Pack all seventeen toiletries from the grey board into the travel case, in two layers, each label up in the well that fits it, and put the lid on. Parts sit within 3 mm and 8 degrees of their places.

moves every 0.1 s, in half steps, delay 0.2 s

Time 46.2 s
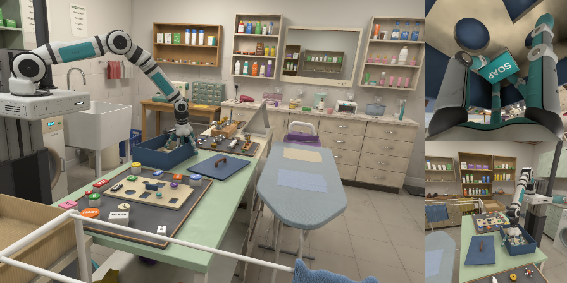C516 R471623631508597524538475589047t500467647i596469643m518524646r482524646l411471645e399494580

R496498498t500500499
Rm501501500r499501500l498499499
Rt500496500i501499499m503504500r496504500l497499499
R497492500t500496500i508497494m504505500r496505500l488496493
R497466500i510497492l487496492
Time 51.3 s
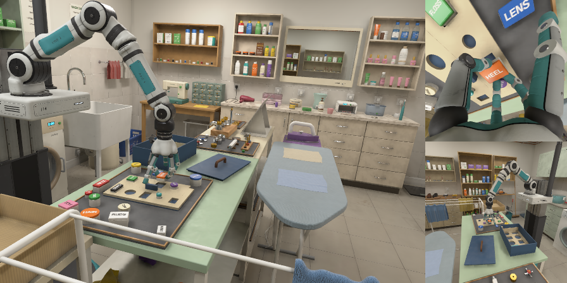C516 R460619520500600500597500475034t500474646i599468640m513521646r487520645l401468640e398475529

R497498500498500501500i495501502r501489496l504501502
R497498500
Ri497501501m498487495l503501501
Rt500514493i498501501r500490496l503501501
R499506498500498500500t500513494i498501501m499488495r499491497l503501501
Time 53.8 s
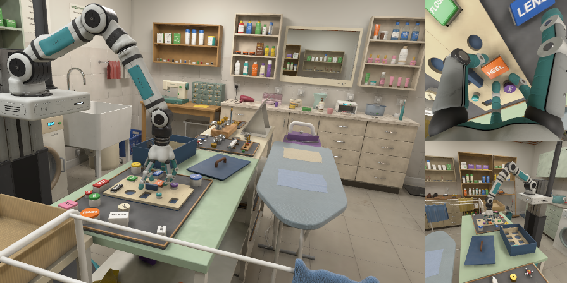C516 R458621517499600500597501474054t500463646i603466637m521528646r481527646l399467638e399478528

R455494399500490500500l495498496
R454498397500490500500i502499498l495498496
R454498397499490498500
R452498399499492498500
R452498399500492500500
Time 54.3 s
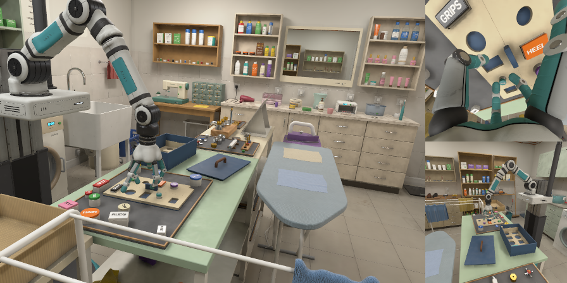C516 R448617494499600500598501482054t500465646i612464630m521528646r480528646l388464630e392472517

R456500403500490500500
R464508422499492498500
R472516446
R485512474498498501500
hold
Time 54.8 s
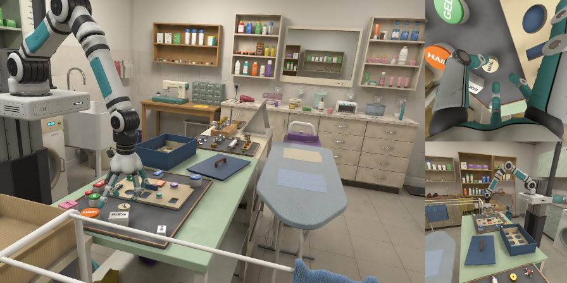C516 R437618470501600501599499489054t500465646i613463629m521528646r480528646l387463629e386473503

R498498501
hold
hold
hold
hold
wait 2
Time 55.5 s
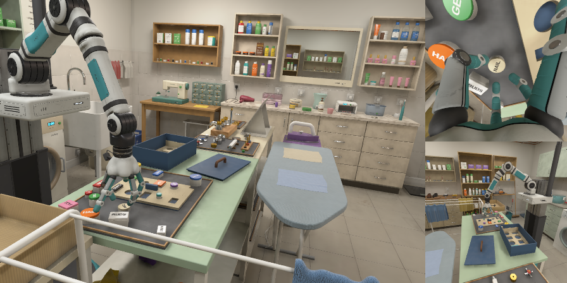C516 R436619468500600500599500490054t500465646i613463629m521528646r480528646l387463629e386474501

R500518503t500503500m498498500r501498500
R500534503t500506500m496495500r504495500
R498534501t500509500m494492500r506492500
R500522500499500498500t500505500m497496500r503496500
R500510500t500504499i499501501m498497499r502497499l501501501
Rt500501500i501500500m500499500r500499500l500500499
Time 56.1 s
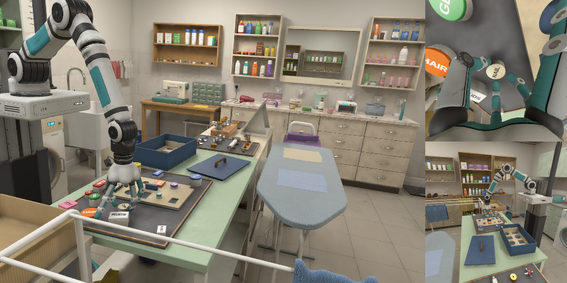C516 R436626468500600500599500490041t500472646i613463629m517523647r483523646l387463629e388478500

R497498500t500499500m498497500r502497500l499500499
Rr499501501
Rt500502499i499500501m499499499r501499499
R497494500500498500500t500509497i498500502m496495497r504495497l504501504
R498470501500496500500t500511496i495502505m495494496r506492496l506502505
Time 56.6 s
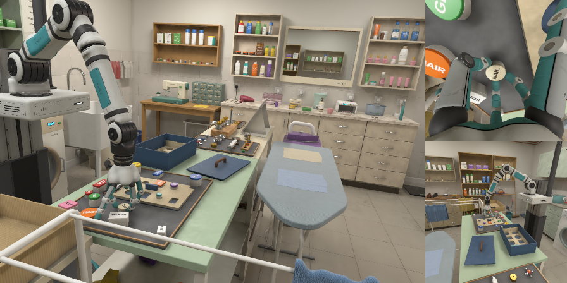C516 R436626468500600500599500490038t500472646i612464630m515521647r484522647l387463628e389479499

R498446504500494500500t500508497i492502506m496495497r504494497l506502505
R495438526500484500500t500508496i493502506m495493496r505493496l506502505
R491448552500472500500t500509496i494502505l506502505
R492472576500466500500i494502504l506502505
R491494589500466500500i496502503l506502504
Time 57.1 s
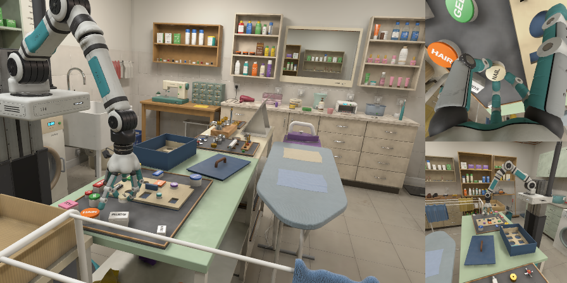C516 R436616472500600500600500499035t500475646i605466636m515520645r485521646l394465635e385472503

R491508594500468500500t500510496i497501502r505493497l506502504
R489514588500470500500t500510495i496502503l506502504
R490526567501474502500m495493496r505492496l507502504
R493534540503482500500t500511495i497501502r506492496
R496524518m495492496
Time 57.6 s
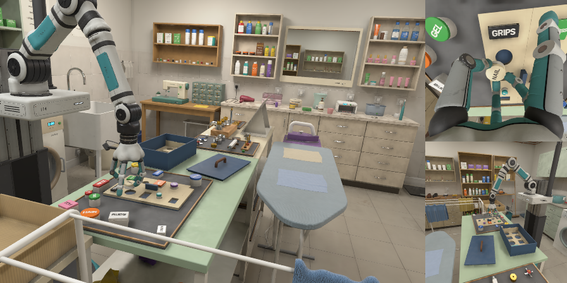C516 R434617495500600499596500529035t500475646i598468641m515520645r485521646l403468641e386466514

Ri500499499m494492496r506491496l503501502
Rt500511495i500500499l503501502
R498498497500500500500i499500500r506491495l503501501
R499498498t500512494i496501502l501500500
Ri495502503r507490495
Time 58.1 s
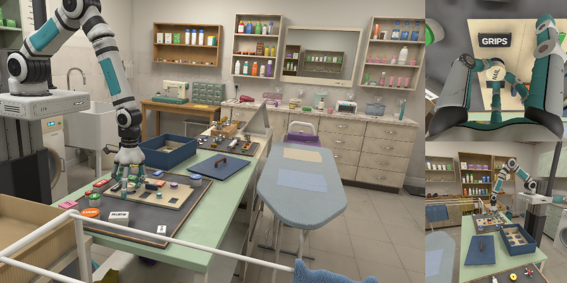C516 R433621498500600500594500534035t500475646i596469642m515520645r485521646l409470645e389468516

R497498500r506491495l501500500
R497506500t500510495i497501501r506492496
R497514500m495493497r505492496
R497518500t500509496i498500500m495494497r505493496
R497518500
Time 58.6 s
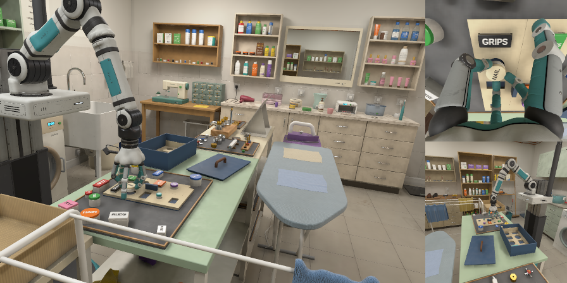C516 R433622498500600500594500534035t500475646i590471645m515520646r485521646l411471645e389468516

R497510500t500508496r504493497
Rm496494497
Rr504494497
Rt500508497
Rt500506498m497496498r504495498
R499500498500498500500t500502499m499499499r501498499
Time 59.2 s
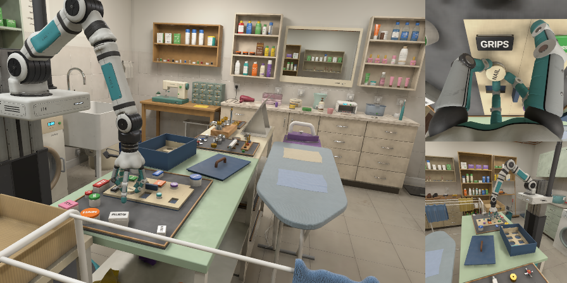C516 R433625498500600500594500534035t500475646i589471645m515520646r485521646l411471645e391471515

Rt500500499m500501500r499500500
Rt500499500r499501500
Rm500501500
R497498500t500499500m501501500r499501500
Rt500497500i503499499m503503500r498503500l497499499
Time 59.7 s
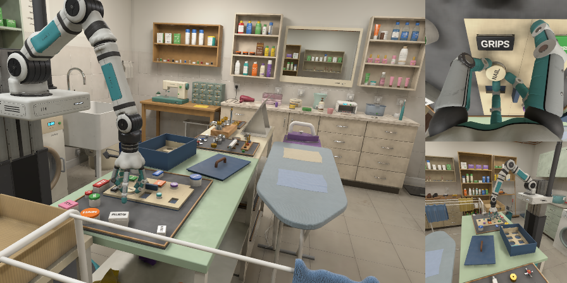C516 R433625498500600500594500535038t500473646i589471645m515522646r484522646l411471645e391471515

Rt500493500i510497495m504506500r496505500l490497495
R497494500i513496493m504505500l487496492
R496472498500496500500i513496492l487496492
R491450494500488500500t500498500i512496491l487496491
R478446481500478500500i511497492m501501500r499501500l490497493
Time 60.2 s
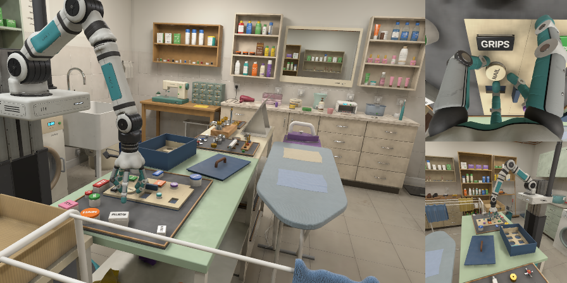C516 R433625498500600500594500535050t500467646i597468641m519526646r481527646l403468641e391471515

R463456467500472500500i508498494l493498494
R453470457500468500500i505499496l496499496
R448484454500468500500
R447492452500468500500
R446496451500468500500i502499498l498499498
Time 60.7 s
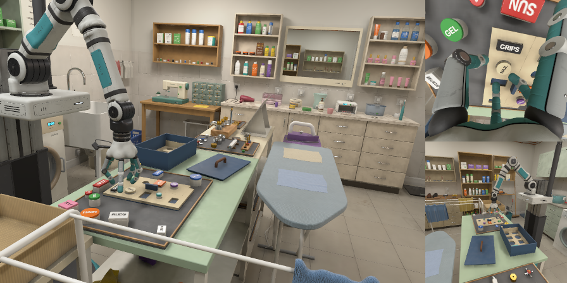C516 R426614492500600500585500553054t500465646i612464630m520528646r480528646l390464632e382462514

R446498451500468500500
R450500453498468501500i502499498
R457508462498474501500l496499496
R468516474500482500500
R482512486499490498500
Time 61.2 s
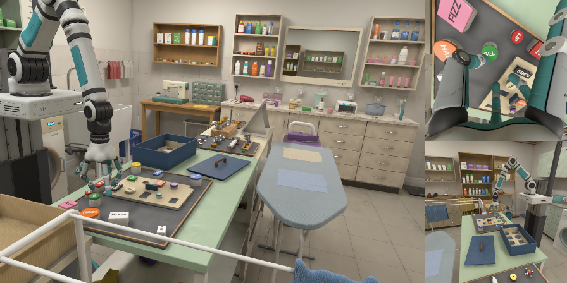C516 R413613480501600500565499576054t500465646i613463629m520528646r479528646l392465633e375460506

hold
R498500501498500501500
hold
hold
R498516501t500501500r501499500
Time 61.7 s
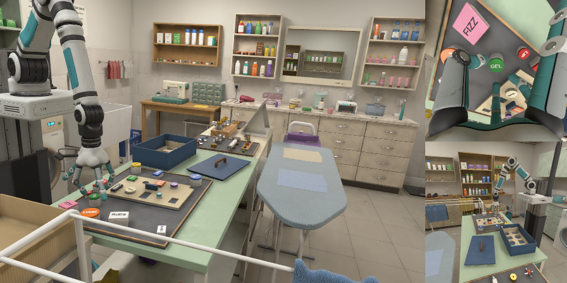C516 R409616476501600500558500581054t500465646i613463629m520528646r479528646l392465633e374461503

R498532501501502502500t500504500m498497500r503496500
R498534501t500508500m496494500r505494500
R497524500t500510500m494492500r506492500
R497510500t500510500m494491500r506492500
Rt500503499i499500501m498498499r502497499
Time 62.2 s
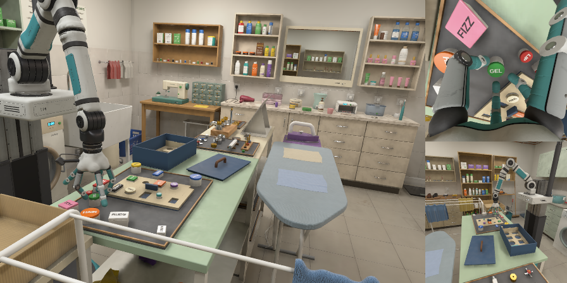C516 R409621476499600500559500581047t500469646i613463629m519526646r482525646l392465633e377465501

Rt500506497i497501503m496495498r504494497l498499499
Rt500512493i494502505m494492495r506491494l501500501
Rt500513493i492503507m494491495r507490494l505502504
R498494501499498498500t500513494m493491495r507490495l506502505
R500468507500492500500i494502505l506502505
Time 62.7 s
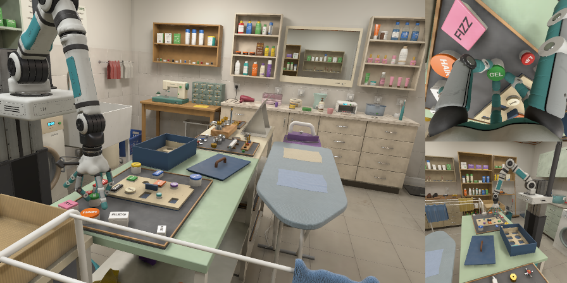C516 R409623476500600500559500581032t500477645i610464632m514519646r486520646l391464633e378466500

R503440520500486500500i494502505l506502504
R510430547501478502500i494502504l504501503
R518438574501470502500i497501502
R523452590502468503500l503501502
R523464598502468503500l501500501
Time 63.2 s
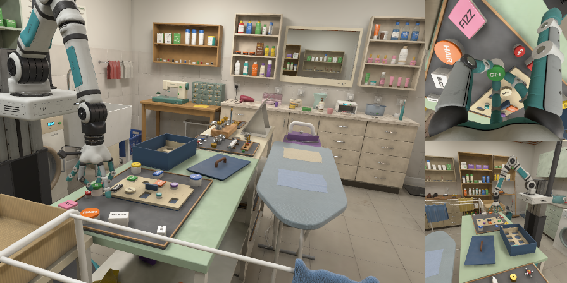C516 R410613481500600500550500586031t500477645i601467640m514519645r486519646l400467640e374458507

R524472599503468500500
R524478602503468500500r507489494l500501500
R524482602504468502500
R524486602504468502500
R524488602504468502500l502500501
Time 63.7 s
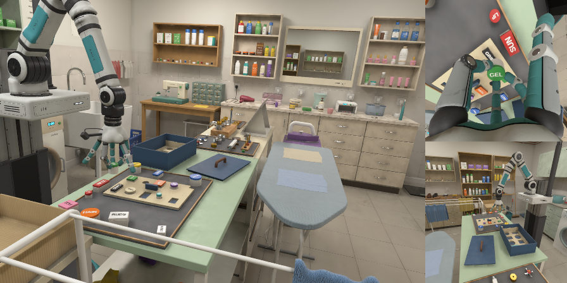C516 R417603507498600500523500597031t500477645i597469642m514519645r486519646l401468641e372451524

R524490602504468502500
R525492604506466501500
R526492602506466501500l502501501
R525494601504468499500
R525496601504470499500
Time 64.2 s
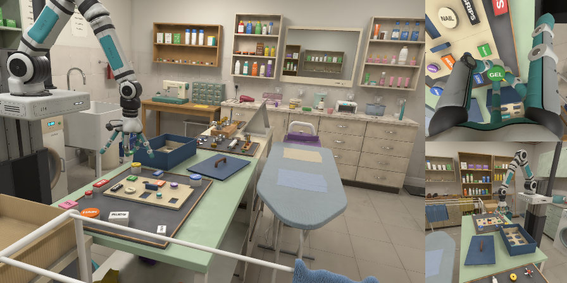C516 R424600535495600501492498600031t500477645i597469642m514519645r486519646l403469642e374450538

R524496602504468502500l502501501
R524496602504468502500
R526498602506468501500l503500501
R526498602506468501500
R524498602506468501500i503499498l503501501
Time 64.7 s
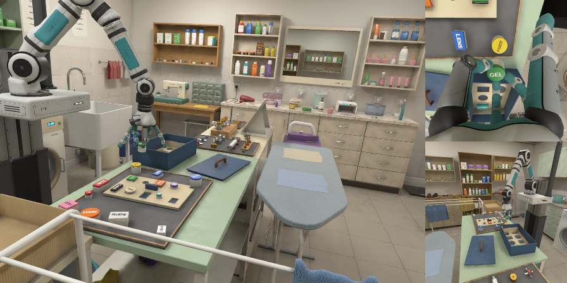C516 R431600562493600502463496593031t500477645i597469642m514519645r486519646l406470643e378453551

R522500600506468501500
R525500601506468501500
R525502601506468501500
R524504602504468499500
R524504602506468498500
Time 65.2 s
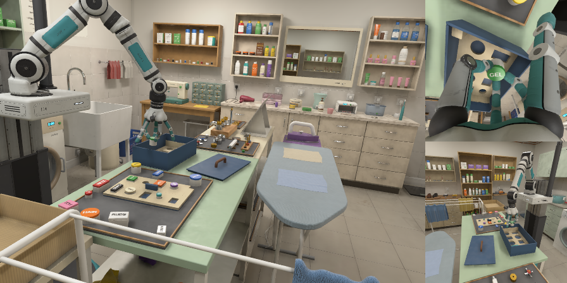C516 R439600590491600503437492577031t500477645i598468641m514519645r486519646l410471645e382460564

R524506602507468500500
R524508599506468501500
R524514599506468501500
R523520598507468500500
R522532593507470500500
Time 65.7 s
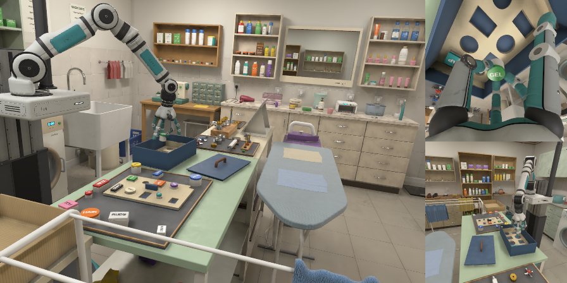C516 R446602618489599504417489555031t500477645i598468641m514519645r486519646l410471645e387471577

R519544583504472499500
R510556550504480499500
R502560519504490499500
R499538498
hold
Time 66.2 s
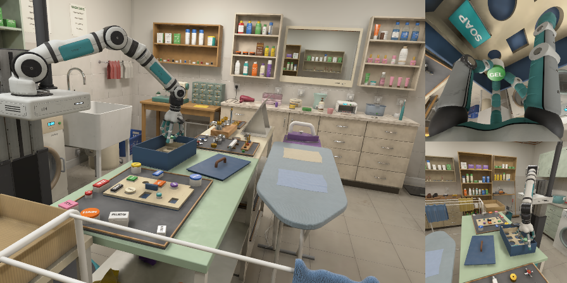C516 R452613640487599505406486531031t500477645i598468641m514519645r486519646l410471645e392490589

hold
hold
hold
hold
hold
hold
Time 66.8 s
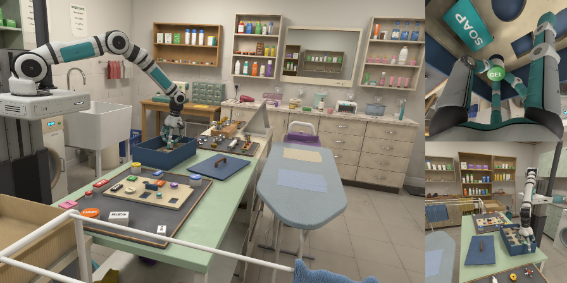C516 R452618640487599506406486530031t500477645i598468641m514519645r486519646l410471645e393494589

hold
R498506497500498500500t500510495m495492496r506490495l501500500
R498514497498498501500m495493496r505491495
R498522497t500509496m495494497r505491496
R499522498t500508496m496494497r504492496
R496514498m496495497
hold
Rr504493496
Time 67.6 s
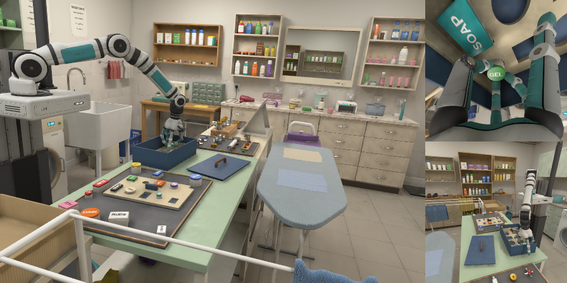C516 R452622640486599505405485529031t500477646i598468641m514519645r486519646l411471645e394497590

Rt500508497
R499498498t500506497m497496498r503495497
Rt500502499i501500500m499499499r501498499
R499498498500498500500t500500499m500501500r500500501
Rt500499500r500501500
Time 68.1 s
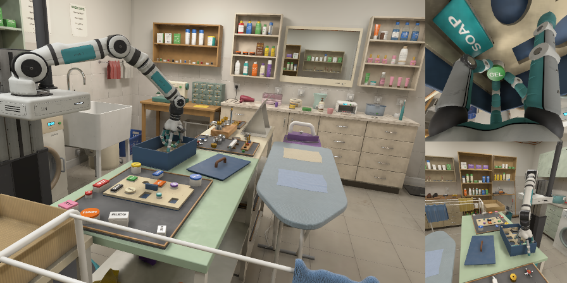C516 R452623640487599505405486529032t500476646i598468641m514519645r486519646l411471645e394498590

Rm501501500r500501500
Rt500499500i499500501r499501499
Rt500497500i500500501m502502500r498503500l498499499
Rt500495500i505498497m503504500r497504500l491497496
R496492498t500495501i507498495m503504501l485495491
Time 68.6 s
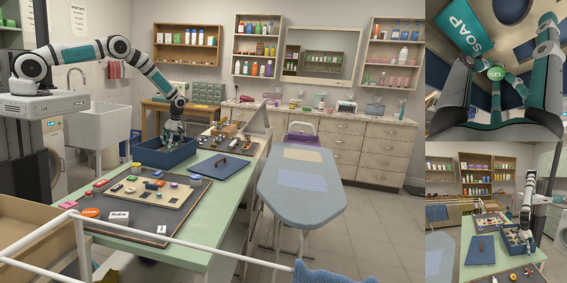C516 R452623640486599505405485528036t500475646i599468641m515521646r485521646l411471645e394498590

R496466498i511496491m502503501l487496492
R496438495499502498500i509497492r499502501l487496491
R498424474t500499500i507498494r499501500l491497493
R496430448499502498500i504499497l492497494
R496450421498502497500i506498495
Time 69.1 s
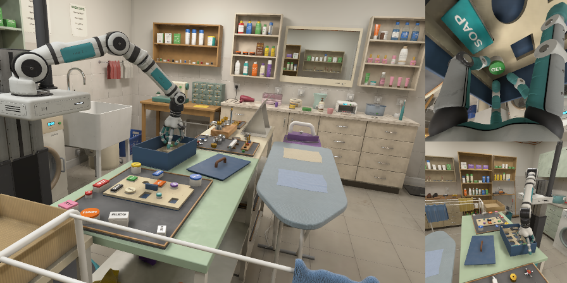C516 R452617640487599505405486529046t500469647i607465634m518525646r482525646l395466636e393493589

R497470405i503499497
R496484398498500497500i502499498l499500499
R497488395499502496500
R497492395498502497500i502499498
R497494395498502497500
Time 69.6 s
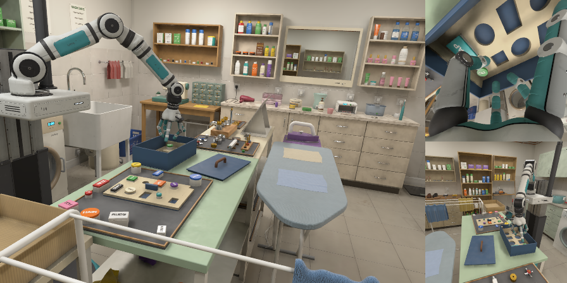C516 R452605619490599504405489530047t500469647i611464631m518525646r481525646l388463630e390477578

R495496396496502495500
R495498396
R496500398498502497500
R497502395496502495500
R497504395496502495500
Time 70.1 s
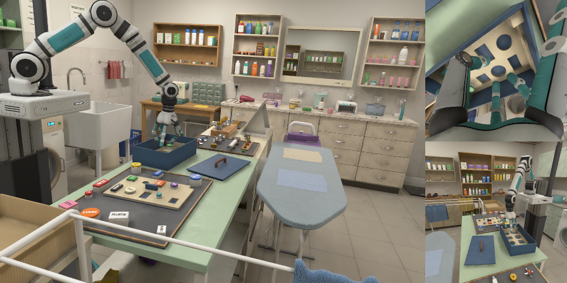C516 R451605592493600503406493532047t500469647i613463629m518525646r481525646l388463629e389468565

R496506398
R496510398498502497500
R496514398496502495500
R496524401498502494500
R496536411
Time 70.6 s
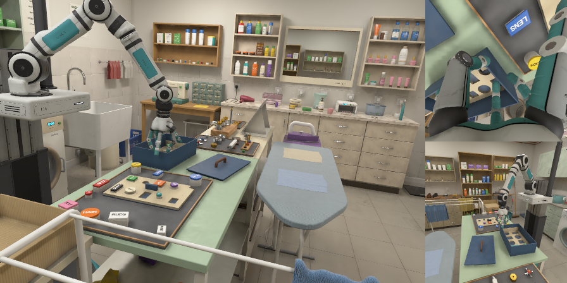C516 R451607564497600502406496534047t500469647i613463629m518525646r481525646l387463629e390464552

R495548436498502497500
R498552467
R499534488
hold
hold
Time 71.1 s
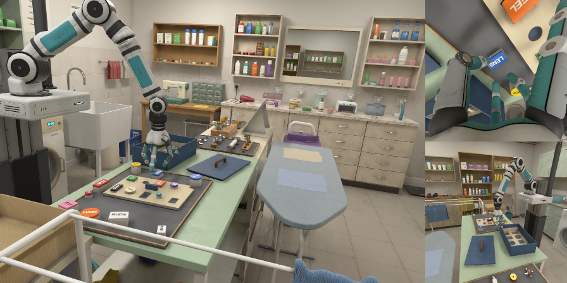C516 R450617545500600500406499535047t500469647i613463629m518525646r481525646l387463629e395469543

hold
R496516498t500502500m499499500r501499500
R496534498t500505500m497496500r503497500
R497534500t500508500m495493500r505494500
R499522498t500510500m494491500r506492500
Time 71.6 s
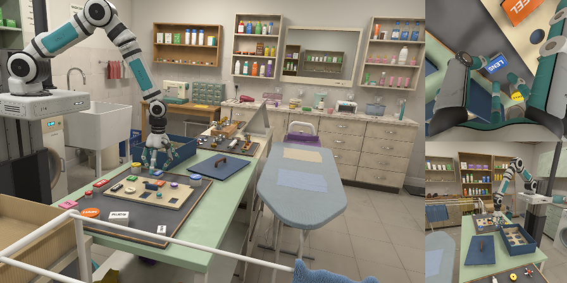C516 R450620544500600500406500535047t500469647i613463629m518525647r481525646l387463629e396471543

R497510500t500505500m497496500r502496500
Rt500504500m497496500r503496500
Rt500504498i499500500m498497498r501498499
Rt500510495i497501503m495493496r504494497l504501504
Rt500515492i494502505m493489493r507490494l506502505
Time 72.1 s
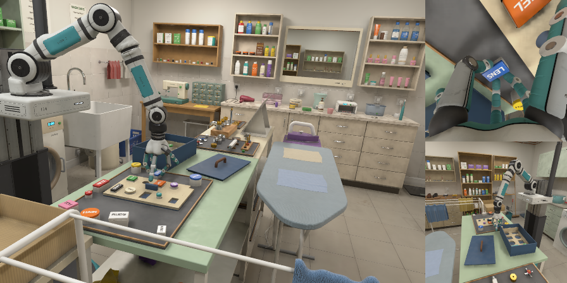C516 R450626544500600500406500535030t500477647i613463629m513519647r486519647l387463629e399475543

R499496498500502500500t500515492i494502505m493488493r507489494l506502505
R498476497500518500500t500515492i494502505l506502505
R498458491500538500500i494502505m495488494r503490495l506502505
R497454480499558498500i494502505m497488495l506502505
R497462470499570498500i494502504m498488495r501490496l506502504
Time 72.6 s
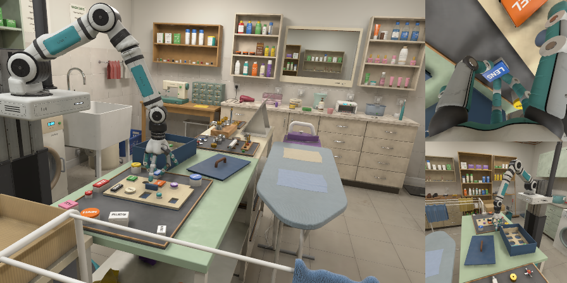C516 R450624544500600500408500540025t500479646i606465635m509517645r490518645l394465635e398474543

R496472461500574500500i494502504m499488495l505502504
R497480455500576500500
R498484454500576500500i494502503m499487495r500489496l504501502
R498486454500574500500m499487495l500500499
R497490452500574500500
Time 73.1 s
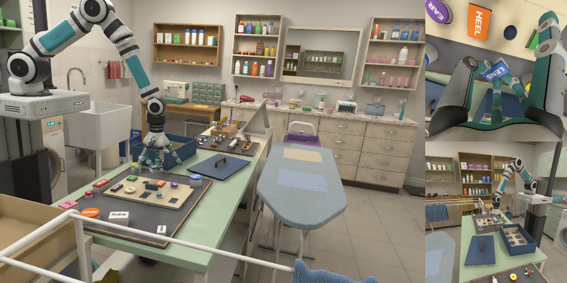C516 R450616536500600499449501586025t500479646i598468641m510517646r490517645l401468641e393468539

R496494451500576500500i495502502m500487495
R496496451500576500500
R496496451500576500500m500486494r499489495
R496496451500576500500
R497498452500574500500
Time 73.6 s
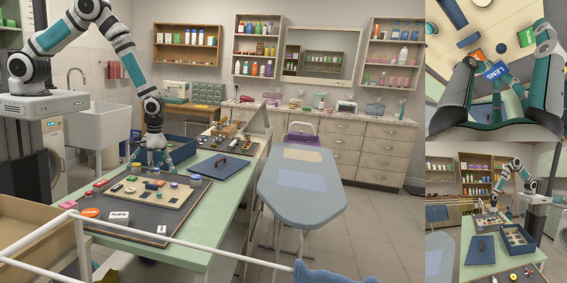C516 R450614524500600500517500599025t500479646i591471644m510517646r490517645l405469644e392467532

R497500452499574498500t500516491m501487494r498489496
R496500451499576498500
R496498451500576500500
R497498452500574500500t500517491m502487496r498490497
R497500452500574500500
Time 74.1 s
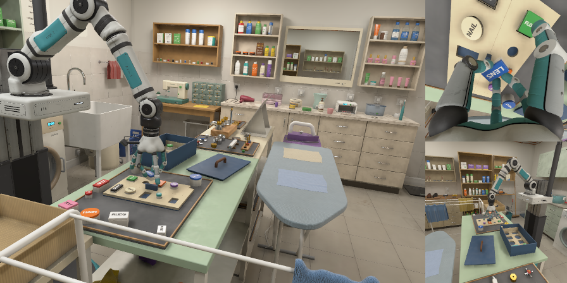C516 R449614511500600500577500564025t500477647i590471644m511516645r489516645l405469644e391468525

R496502451500576500500
R496502451500576500500
R497508455500572500500
R496524468499552498500
R497538482499530498500
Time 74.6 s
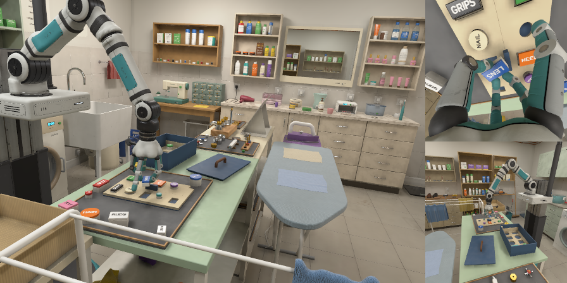C516 R449614498499600500600501499026t500477647i590471644m512515646r488516645l405469644e391470518

R498528494500512500500
R499508498
hold
hold
R500502500500504500500m500489495r498490497
